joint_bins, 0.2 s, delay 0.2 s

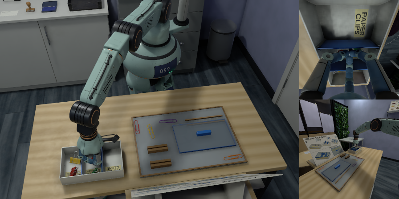R joints 52 69 38 4 66 0, 425 -571 39, 3 -5 -100, 58 -81 6, 1, tips 0 -8 145, 8 5 145, -7 5 145. Torso joints 309. Base. Camera 1047 -711 982, -59 37 -72, 54 84 -1

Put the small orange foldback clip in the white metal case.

128 128 128 128 128 128 22 128 126 129 128 128 128 128 128 128 128 128 128 128
